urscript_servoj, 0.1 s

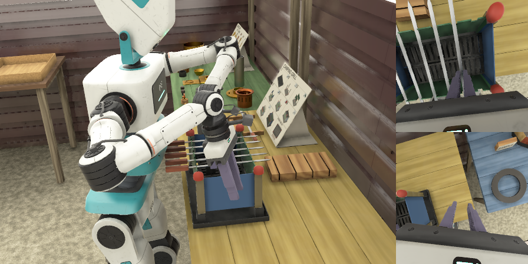R joints 103 78 -86 124 -88 93 58, 405 -340 274, 24 0 -97, -20 -98 -5, 34. L joints 102 10 -101 114 -84 77 115, 311 -16 172, 1 0 -100, 20 -98 0, 9. Torso joints 393. Base. Camera 461 -1336 920, -13 90 -43, 99 12 -6
servoj([1.8054, 1.3677, -1.5081, 2.1665, -1.5428, 1.6176, 1.0110]) # right
rq_move(188) # right
servoj([1.7750, 0.1688, -1.7670, 1.9975, -1.4628, 1.3443, 2.0024]) # left
rq_move(237) # left
set_torso([0.393])
set_base([0.000, 0.000, 0.0000])

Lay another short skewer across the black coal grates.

servoj([1.7710, 0.1680, -1.7712, 1.9972, -1.4682, 1.3411, 2.0034]) # left
rq_move(207) # left
set_base([0.000, 0.000, -0.0001])
